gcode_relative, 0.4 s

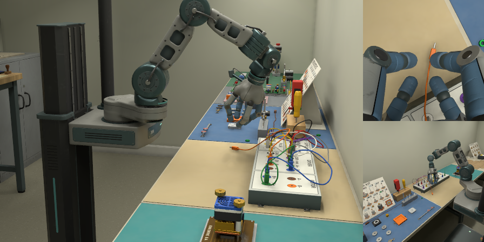R 474 57 129, -34 23 -91, 91 33 -26, 32, tips 0 -25 158, 26 0 157, 0 26 158, -26 0 157. Base. Camera 618 -1551 525, -21 95 -24, 98 22 1

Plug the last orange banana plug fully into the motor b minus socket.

G91 G1 X-26.1 Y44.9 Z-44.5 A1.0 B6.5 C-6.0 S32.1
